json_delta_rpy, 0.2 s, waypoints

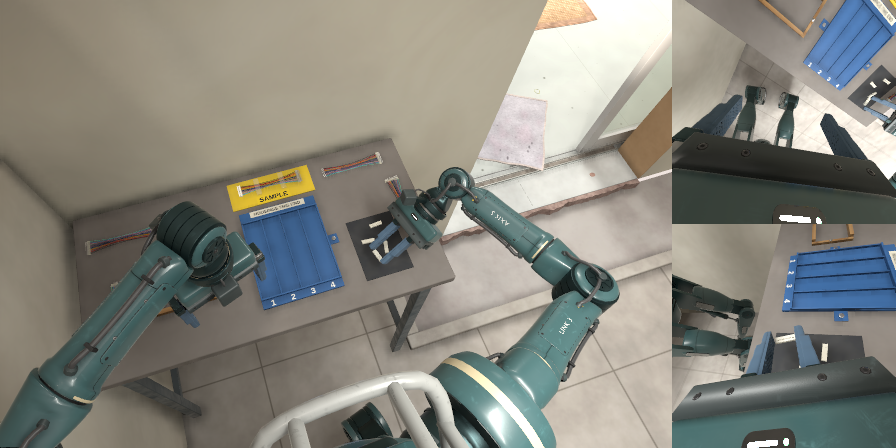R 393 -345 865, 8 81 -58, 100 -9 0, 29. L 416 -28 1095, 0 0 -100, 0 -100 0, 110. Base. Camera 118 1 1812, 36 -29 -89, -62 -79 1

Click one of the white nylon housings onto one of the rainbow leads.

{"right": {"position": {"x": -0.2, "y": -0.3, "z": 41.1}, "rotation": {"roll": 0.2, "pitch": 0.0, "yaw": 0.0}, "grip": 0.00}, "left": {"position": {"x": 0.0, "y": 0.1, "z": 0.0}}}
